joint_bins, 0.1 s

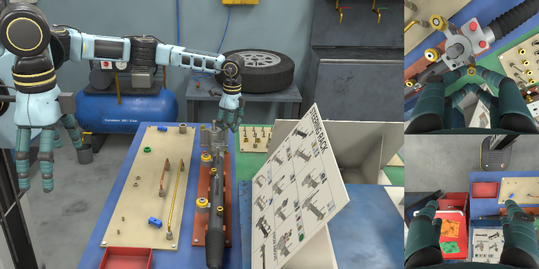R joints 30 120 -5 123 -52 97 116, 308 -361 411, 0 0 -100, 0 100 0, 112, tips 19 -66 131, 19 66 131, -19 66 131, -19 -66 131. L joints 77 30 -79 45 -101 86 72, 619 299 146, 0 0 -100, 54 84 -1, 8, tips 19 11 130, 19 -13 130, -19 -5 130, -19 4 130. Torso joints 865. Base. Camera 594 -893 757, -5 88 -47, 100 6 0

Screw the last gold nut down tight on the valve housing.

128 128 128 128 128 128 128 255 128 128 128 128 128 128 128 128 128 128 128 128 128 128 127 129 128 128 119 0 128 128 128 128 128 128 128 128 128 128 128 128 128 128 128 128
